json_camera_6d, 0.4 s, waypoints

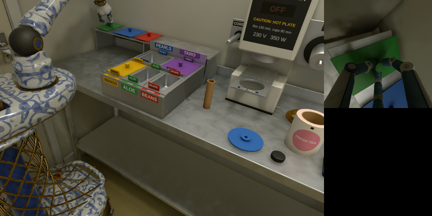R -353 -569 1507, 11 48 87, 97 -23 0, 15, tips 0 -12 145, 17 10 145, -12 8 145. Base. Camera 1425, 5 -83 -56
{"arm": {"position": [-0.353, -0.569, 1.507], "rotation": [-0.203, -0.844, 0.496, 0.973, -0.231, 0.005], "gripper": 0.015, "thumb": [0.000, -0.012, 0.145], "index": [0.017, 0.010, 0.145], "middle": [-0.012, 0.008, 0.145]}, "base": [0.000, 0.000, 0.000]}

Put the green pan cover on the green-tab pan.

{"arm": {"position": [-0.354, -0.590, 1.454], "rotation": [-0.204, -0.845, 0.495, 0.973, -0.232, 0.005], "gripper": 0.013, "thumb": [0.000, 0.010, 0.131], "index": [-0.013, -0.008, 0.124], "middle": [0.017, -0.010, 0.122]}, "base": [0.000, 0.000, 0.000]}
